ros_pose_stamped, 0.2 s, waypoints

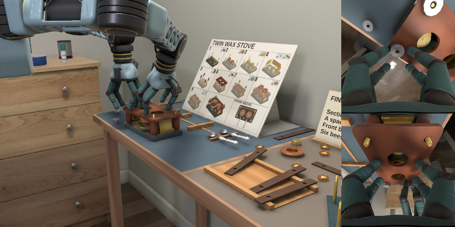R 439 -169 911, -2 46 -89, -100 -5 0, 60, tips 19 -38 131, 19 38 131, -19 37 131, -19 -38 131. L 381 -81 904, 0 0 -100, 61 -79 0, 31, tips 18 23 131, 19 -24 131, -19 -23 131, -19 23 131. Base. Camera -62 -1103 1179, 49 83 -27, 85 -52 -3
right_pose: {position: {x: 0.4388, y: -0.1689, z: 0.9113}, orientation: {x: -0.703, y: 0.670, z: 0.172, w: 0.166}}
right_gripper: {position: 0.0600}
right_thumb: {thumb_x: 0.0188, thumb_y: -0.0380, thumb_z: 0.1314}
right_index: {index_x: 0.0186, index_y: 0.0382, index_z: 0.1312}
right_middle: {middle_x: -0.0186, middle_y: 0.0374, middle_z: 0.1315}
right_ring: {ring_x: -0.0186, ring_y: -0.0382, ring_z: 0.1308}
left_pose: {position: {x: 0.3809, y: -0.0807, z: 0.9045}, orientation: {x: 0.947, y: 0.322, z: 0.000, w: 0.001}}
left_gripper: {position: 0.0311}
left_thumb: {thumb_x: 0.0184, thumb_y: 0.0234, thumb_z: 0.1314}
left_index: {index_x: 0.0186, index_y: -0.0239, index_z: 0.1314}
left_middle: {middle_x: -0.0186, middle_y: -0.0231, middle_z: 0.1310}
left_ring: {ring_x: -0.0186, ring_y: 0.0229, ring_z: 0.1309}
base: {forward: 0.0000, left: 0.0000, turn_left: 0.000}

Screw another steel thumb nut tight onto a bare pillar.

right_pose: {position: {x: 0.4374, y: -0.1669, z: 0.8943}, orientation: {x: -0.701, y: 0.669, z: 0.180, w: 0.170}}
right_gripper: {position: 0.0452}
right_thumb: {thumb_x: 0.0204, thumb_y: -0.0342, thumb_z: 0.1317}
right_index: {index_x: 0.0186, index_y: 0.0313, index_z: 0.1328}
right_middle: {middle_x: -0.0186, middle_y: 0.0378, middle_z: 0.1315}
right_ring: {ring_x: -0.0186, ring_y: -0.0380, ring_z: 0.1312}
left_pose: {position: {x: 0.3920, y: -0.0875, z: 0.9033}, orientation: {x: 0.798, y: 0.602, z: 0.001, w: 0.001}}
left_gripper: {position: 0.0308}
left_index: {index_x: 0.0186, index_y: -0.0238, index_z: 0.1314}
left_middle: {middle_x: -0.0186, middle_y: -0.0228, middle_z: 0.1310}
left_ring: {ring_x: -0.0186, ring_y: 0.0232, ring_z: 0.1310}
base: {forward: -0.0001, left: 0.0000, turn_left: 0.000}
